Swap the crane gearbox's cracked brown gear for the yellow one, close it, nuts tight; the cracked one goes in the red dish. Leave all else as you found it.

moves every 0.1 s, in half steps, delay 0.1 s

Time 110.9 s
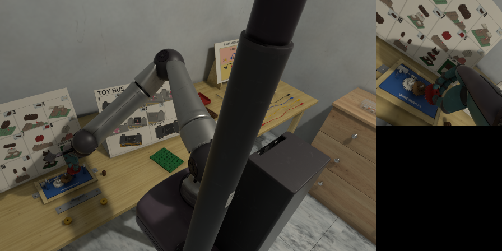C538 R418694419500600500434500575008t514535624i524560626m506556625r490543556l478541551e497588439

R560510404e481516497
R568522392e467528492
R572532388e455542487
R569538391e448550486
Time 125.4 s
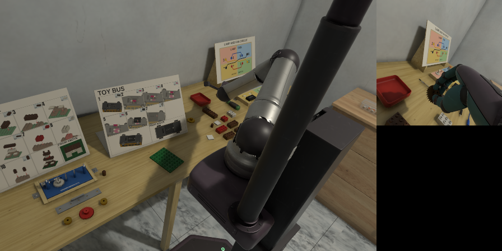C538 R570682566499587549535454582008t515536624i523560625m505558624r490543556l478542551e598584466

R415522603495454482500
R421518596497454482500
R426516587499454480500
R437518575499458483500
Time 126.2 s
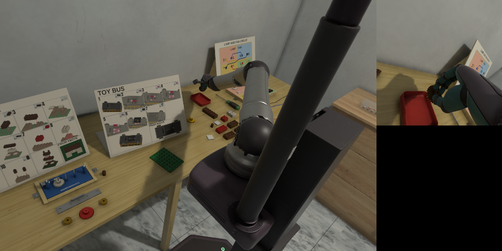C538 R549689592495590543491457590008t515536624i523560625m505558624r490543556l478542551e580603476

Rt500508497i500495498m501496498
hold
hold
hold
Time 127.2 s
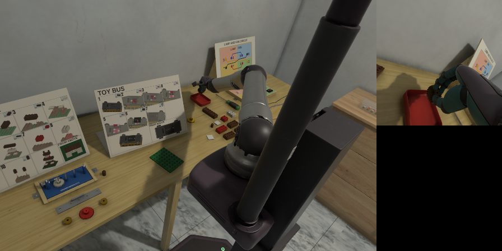C538 R548692592495590543489457590009t515535624i524559624m506559624r490543556l478542551e579607477

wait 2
R504512493
R509526489
R512544486
R512552489
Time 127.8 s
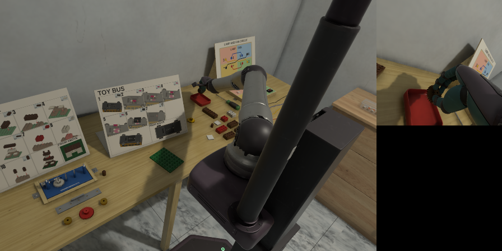C538 R549694592495590543489457590009t515535624i524559624m506559624r490543556l478542551e579608477

R509552492
R505546494
R501538496t501510498m500495499e505548497
R500528497
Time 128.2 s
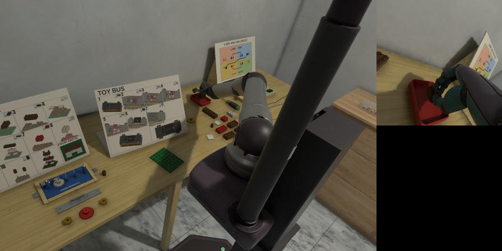C538 R550702591495590543489457590009t515535624i524559624m506559624r490543556l478542551e581615476

hold
hold
R500502497
hold
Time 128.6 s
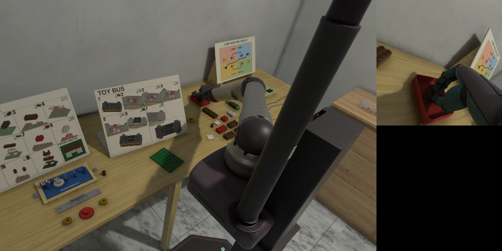C538 R550706591495590543489457590009t515535624i524559624m506559625r490543556l478542551e582620476

hold
hold
Rt502508498i499497499m499496498
R500496497t501503499i500499499m500499499
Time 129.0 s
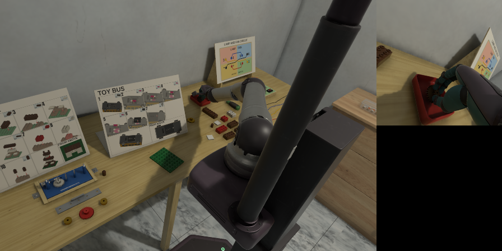C538 R550706591495590543489457590009t515535624i524559624m506559625r490543556l478542551e582620476

Rt500499500i500501500m500501500
Rt499497500i500503500m501503500
Rt499495500i500505500m500505500
Rt500492500i500508501m500507500r500500503l500498503
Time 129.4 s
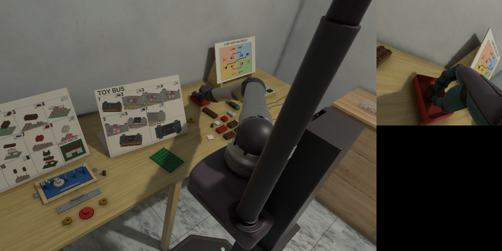C538 R550706591495590543489457590014t515533625i524562625m507561625r490543556l478542551e582620476

Rt500494500i500504501m500505500r500499504l500499503
Rt500497500r500498507l501498506
R500494497i499499500r500499504l501499503
R500476497503492497500r500501503
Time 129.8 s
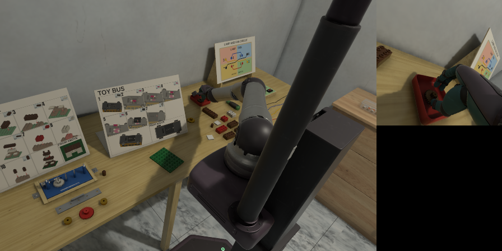C538 R550706591495590543489457590026t515526625i524567625m507567625r490541562l478540556e582620476

R498452496504486495500r500500502l500500502
R499422492507480492500r500500502
R497404482505478491500
R488400453505476491500r500500502l500500501
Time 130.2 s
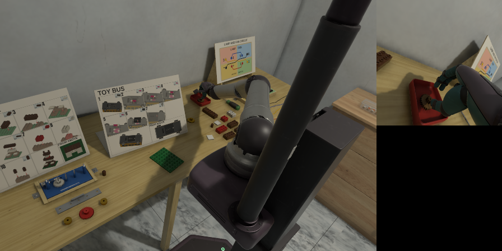C538 R550699590494589544482455588026t515526625i523567625m507567625r490541564l478540558e586617475

R476410418505476491500
R468434384505476491500r500499501l501500501
R463454364504476490500
R459474355491472489500
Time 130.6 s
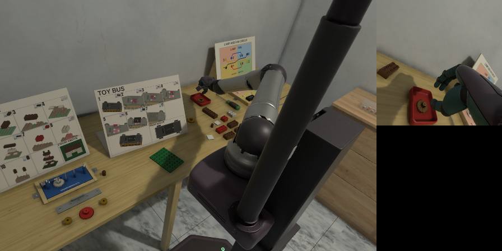C538 R547686579493588546469454583025t515526625i523567625m507567625r490541566l479540559e595602472

R458488354476468487500l500499501
R457500358456462483500
R458512362441458480500
R458526375435458477500
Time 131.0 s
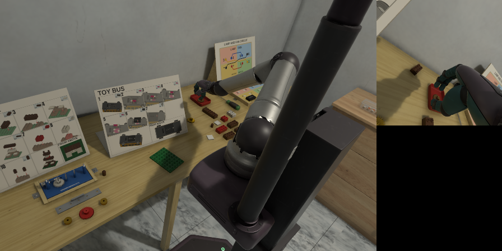C538 R540684557493594534452467581025t515526625i523567625m507567625r490540566l479539560e599587467

R463540390436462479500
R474556421454474486500
R484566451473486492500
R493566475487494497500
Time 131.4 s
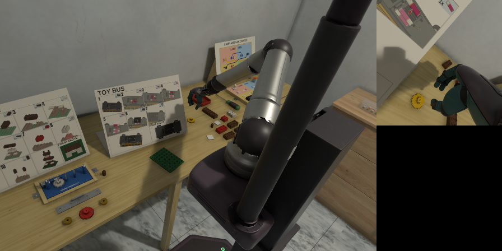C538 R535691540499600504436497576025t515526625i523567625m507567625r490540566l478539560e589577467

R496558489
R500540494
hold
hold
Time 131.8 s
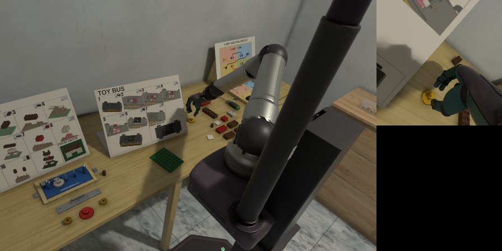C538 R534700538500600500434500575025t515526625i523567625m507567625r490540566l478539560e588583469

hold
hold
R500514500
R500528503
R502540504
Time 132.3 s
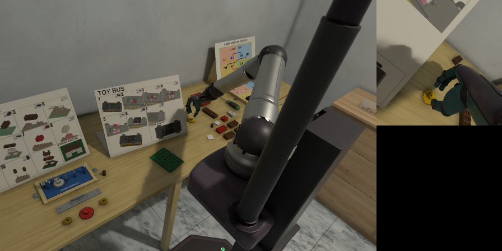C538 R534701538500600500434500575025t515526625i523567625m507567625r490540566l478539560e588584470

R502542504
R502538501
R502530501
R501520498
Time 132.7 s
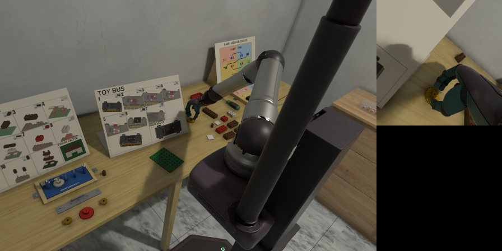C538 R534707539500600500434500575025t515526625i523567625m507567625r490540566l478539560e588590472

hold
hold
hold
R500498497
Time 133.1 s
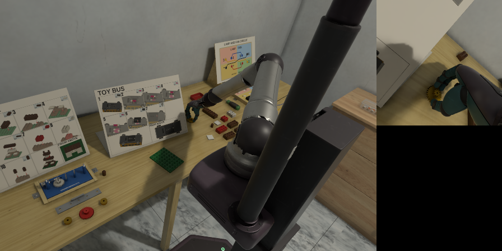C538 R535710539500600500434500575025t515526625i523566625m507567625r490540566l478539560e589592472

R498496499
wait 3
Rt500506500i500494500m500494500
Ri500490500m500489500
Rt500506500i500495500m500495500
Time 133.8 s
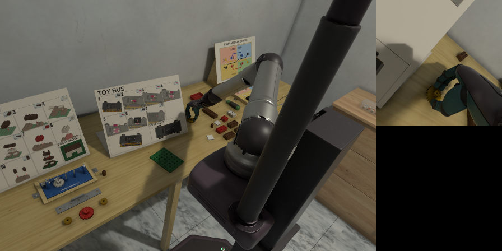C538 R534709539500600500434500575023t515528625i523565625m507566625r490540566l478539560e588592472

Rt500505500i500495500m500495500
Rt501504498i500498499m500499499
Rt501510497i499494498m499495498r500500498l501501498
Rt502516494i498492497m499492496r500500497
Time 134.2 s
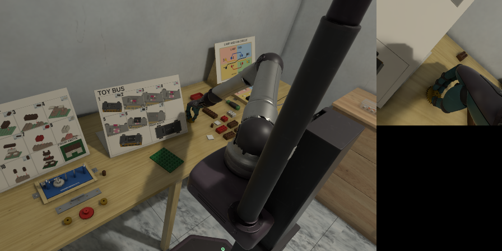C538 R534709539500600500434500575012t515532625i524559626m507559626r490540566l478539560e588592472

Rt502517494r500500497l501500497
R500496497i498491497r500500497l501500497
R500484497m500493497r500500497
R501470496t501515495r500500497l500500498
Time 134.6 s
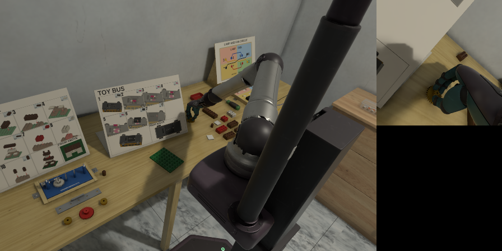C538 R534709539500600500434500575009t515534624i523559626m506558625r490540562l479539557e588592472

R503448497r500500497l500500498
R505430491502502501500
R520416475506514505500r500501497l500501498
R534412452511530512500
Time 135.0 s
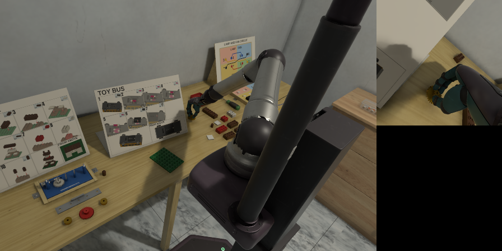C538 R535703539500600500435500576009t514534624i523559626m506558625r490540559l479539554e589587471

R555420428516548522500
R569432409520562528500i499490496r500501499l500501499e604446427
R577440397525572532500e620470421
R576444392526576534500e617488421
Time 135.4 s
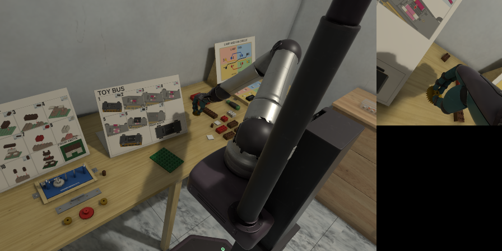C538 R541691531492599508451489587009t514534624i524559625m506558625r490541557l478541552e598574462

R568442392526578534500t503515495r499501499l500501499e602502430
R554442396526578534500e583514445
R535440406526578534500e559526469
R517442417526578534500e535542496
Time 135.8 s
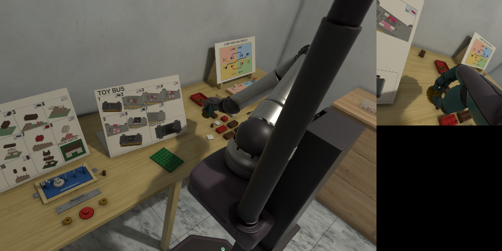C538 R551682516482594528493471595008t514534624i525558625m506558625r490542556l478542551e614573451

R500446431526578534500e512562526
R489452443526578534500e493582550
R486460456526578534500e477602565
R485470466525574532500
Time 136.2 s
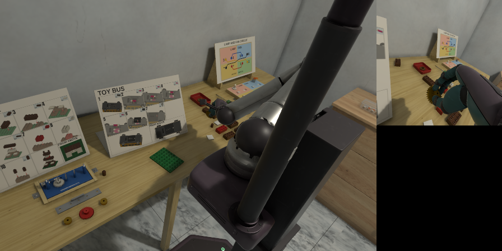C538 R553673505481585548537461584008t515534624i524557625m506558625r490542556l478542551e618580452

R490482478519554524500
R493492486
R498498493506514505500
R498498496502506501500t502512496i498493498m500494497r500501500
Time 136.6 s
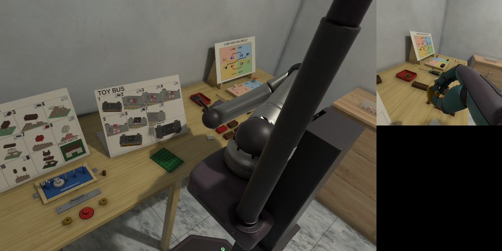C538 R551669502487577562566460563008t515534624i524557625m506558625r490542556l478542551e614594460

Rt502510497i498495498m500495498
hold
Ri498494498
B500501500
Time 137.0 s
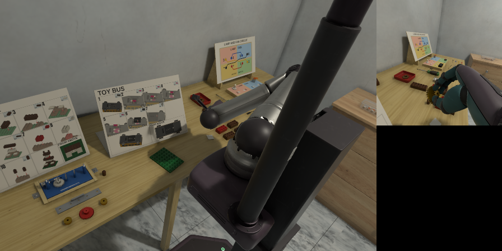C538 R551669501488577563568460561009t515534624i524558625m507558625r490543556l478542551e613595461

B500508500
B501521500
B502537501
B502550501
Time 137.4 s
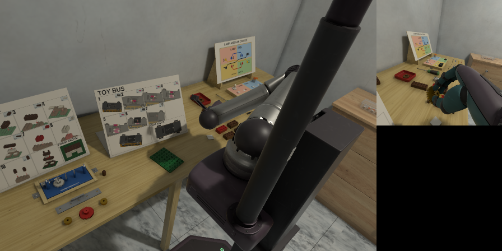C538 R549669500488577563568460561009t515534624i523558625m507558625r490543556l478542551e611595459

Rt502511497i499493498 B502559501
Rt502512497 B502562501
Rm499494497 B502560502
Rt502513496i498493497 B502554501
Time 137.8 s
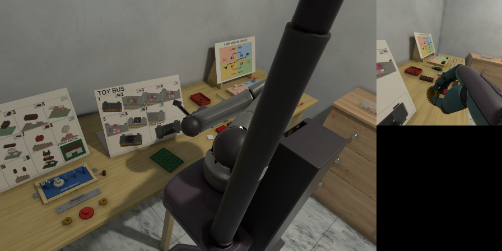C538 R530669485488577563568460562009t515534624i524558625m507558625r490543556l478542551e593595445

B502544501
B502530500
Rt502510497i499494498m500495498 B501515501
hold
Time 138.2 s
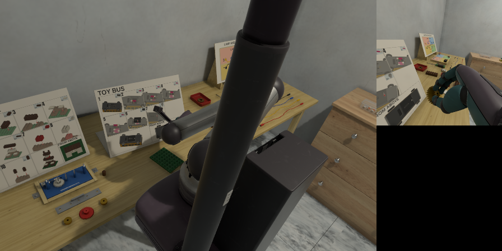C538 R515669473488576563568460562009t515534624i523558625m506558624r490543556l478542551e578595433

hold
hold
hold
hold
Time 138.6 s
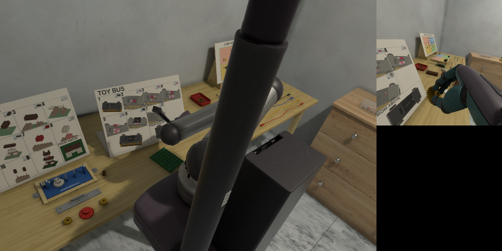C538 R515669473488577563568460562009t515534624i524558625m506558625r490543556l478542551e577595433

R486502485497488495500
R473506473491474489500
R452510455488464484500
R437512442486460482500t500510497m500496499e464482517
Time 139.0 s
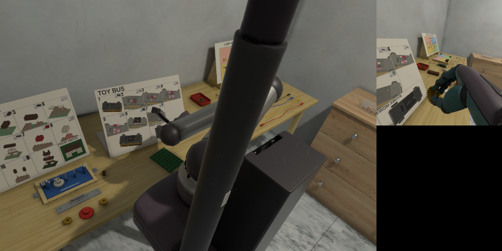C538 R513669471486578561564460565009t515534624i524558625m506558625r490543556l478542551e576594433

R420516427487458481500e448496532
R408520417486458482500e430510540
R399524412485456481500e415518545
R395524408485458481500e404524549
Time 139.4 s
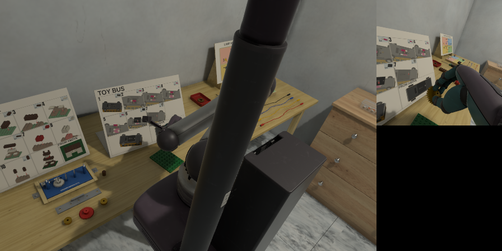C538 R502672461482583552544460580009t514534624i523557625m506559625r490543556l478542551e569592437

R393524406485456481500t502510497m500494497e395528544
R393524406486458482500e387530541
R393524406486458482500e383530536
R392524408486458482500e379528529
